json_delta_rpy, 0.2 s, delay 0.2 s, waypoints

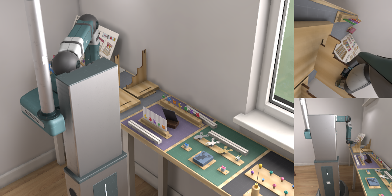R 392 -475 937, 0 -96 -28, 100 0 -1, 1, tips 15 37 124, 21 53 125, 4 53 126. Base. Camera -1420 880 2245, 63 -56 -54, -67 -74 -1

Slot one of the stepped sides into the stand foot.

{"arm": {"position": {"x": 28.1, "y": 3.2, "z": -5.1}, "rotation": {"roll": -3.0, "pitch": 1.5, "yaw": 3.1}, "grip": 0.00, "thumb": {"thumb_x": 1.0, "thumb_y": 10.3, "thumb_z": -3.1}, "index": {"index_x": -0.4, "index_y": -6.3, "index_z": -2.4}, "middle": {"middle_x": 0.3, "middle_y": -4.5, "middle_z": -2.0}}, "base": {"forward": -0.1, "left": 0.0, "turn_left": 0.0}}
